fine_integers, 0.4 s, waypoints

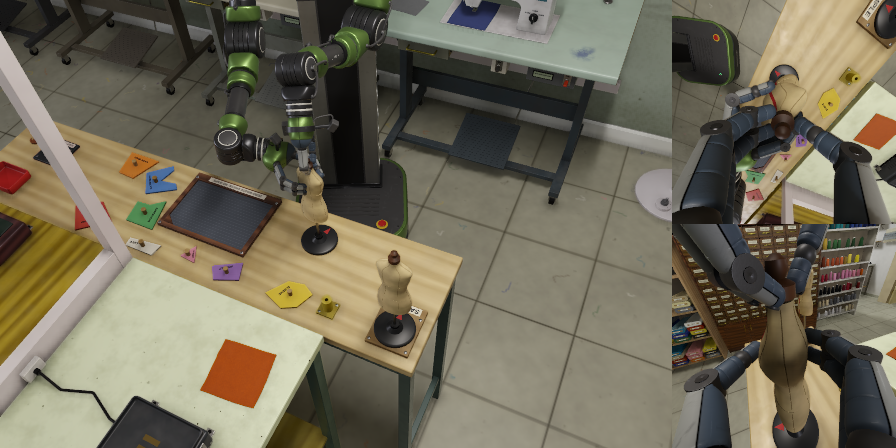R 688 -24 240, 65 74 -17, 76 -66 0, 43, tips 0 -32 145, 12 28 146, -12 28 146. L 693 -23 306, -1 1 -100, 100 2 -1, 19, tips 0 19 144, 12 -17 146, -12 -16 145. Base. Camera 1709 183 1338, -62 -10 -78, -5 100 -8
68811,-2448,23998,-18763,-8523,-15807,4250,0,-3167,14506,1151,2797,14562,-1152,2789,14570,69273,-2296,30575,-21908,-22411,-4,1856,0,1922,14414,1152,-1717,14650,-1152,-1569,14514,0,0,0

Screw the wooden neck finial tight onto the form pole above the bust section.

68767,-2535,23871,-18765,-8509,-15797,2781,0,336,13205,1152,-31,13495,-1151,177,13688,69374,-2416,30600,-8501,-30172,51,2270,0,2140,14404,1151,-1728,14648,-1152,-1862,14544,8,27,3
